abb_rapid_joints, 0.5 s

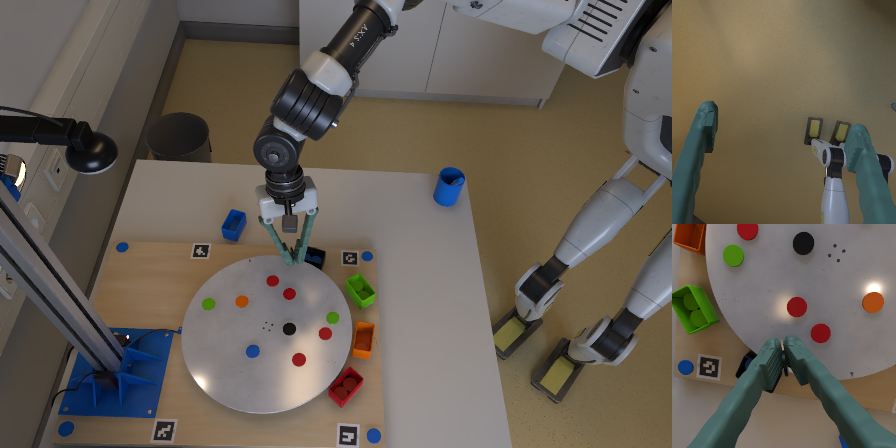R joints -37 142 40 68 -46 35 64, 714 -440 129, 11 22 -97, 90 -44 0, 1. L joints -3 135 39 112 -69 29 146, 525 401 290, 0 0 -100, 0 -100 0, 124. Torso joints 343. Camera 1047 -36 950, -44 -40 -81, -72 69 5
T_ROB_R: MoveAbsJ [-36.7,141.6,40.4,67.8,-45.6,34.7,64.0], vmax, fine, tool0;
T_ROB_R: g_MoveTo 1.4;
T_ROB_L: MoveAbsJ [-3.0,134.6,39.2,112.0,-69.3,28.7,145.9], vmax, fine, tool0;
T_ROB_L: g_MoveTo 124.0;
Set_torso [342.7];

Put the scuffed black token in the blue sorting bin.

T_ROB_R: MoveAbsJ [-41.5,140.2,34.4,49.3,-43.5,45.2,60.4], vmax, fine, tool0;
T_ROB_R: g_MoveTo 0.3;
T_ROB_L: MoveAbsJ [-3.1,134.7,39.2,111.9,-69.3,28.7,145.8], vmax, fine, tool0;
